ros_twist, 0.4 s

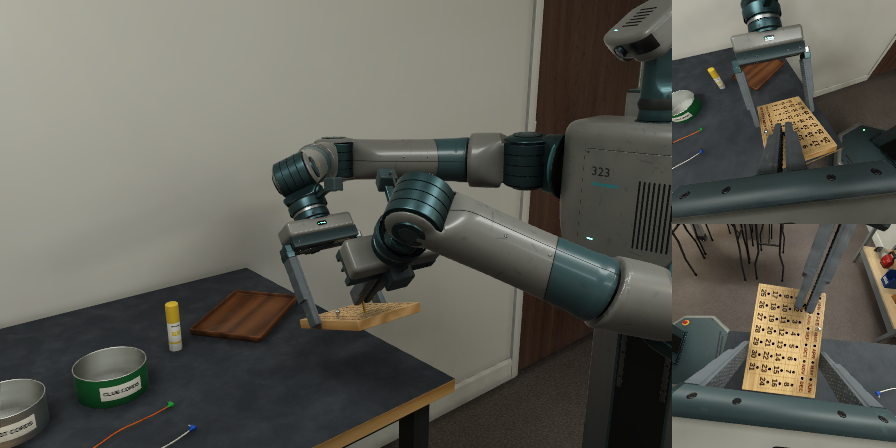R 595 -266 140, 11 61 -79, 98 -18 0, 120. L 626 -202 195, -31 -66 -69, -93 36 7, 6. Camera 1237 386 545, -66 -70 -27, -72 69 -2

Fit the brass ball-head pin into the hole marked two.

right_twist: {linear: {x: 0.000, y: 0.000, z: 0.000}, angular: {x: 0.00, y: 0.00, z: 0.00}}
right_gripper: {position: 0.103}
left_twist: {linear: {x: 0.003, y: 0.005, z: -0.017}, angular: {x: 0.00, y: 0.00, z: 0.00}}
left_gripper: {position: 0.000}
